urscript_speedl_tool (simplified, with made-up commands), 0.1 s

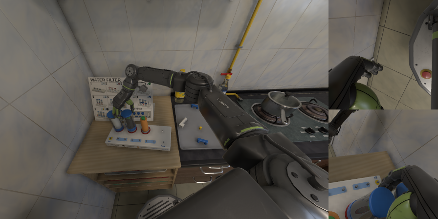R -203 434 398, 2 100 1, -76 2 -65, 48, tips 15 14 124, 24 77 125, 6 78 125, -10 42 56, -22 42 51. L -235 958 -185, 54 61 -59, 69 -71 -10, 96, tips 15 12 123, 21 -106 124, 4 -106 125, -13 -107 122, -28 -104 102. Base. Head -25 45. Camera 1445, 0 71 71, 100 0 0

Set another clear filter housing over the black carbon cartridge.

right: speedl(in_tool([0.001, 0.002, 0.022, 0.00, 0.00, 0.00]), a=5)
right: rq_move(166)
right: set_thumb([0.000, 0.000, 0.000])
right: set_index([0.000, 0.000, 0.000])
right: set_middle([0.000, 0.000, 0.000])
right: set_ring([0.000, 0.000, 0.000])
right: set_little([0.000, 0.000, 0.000])
left: speedl(in_tool([0.000, 0.000, 0.000, 0.00, 0.00, 0.00]), a=5)
left: rq_move(0)
left: set_thumb([0.000, 0.000, 0.000])
left: set_index([0.000, 0.000, 0.000])
left: set_middle([0.000, 0.000, 0.000])
left: set_ring([0.000, 0.000, 0.000])
left: set_little([0.000, 0.000, 0.000])
set_base([0.000, 0.000, 0.00])
set_head([0.00, 0.00])
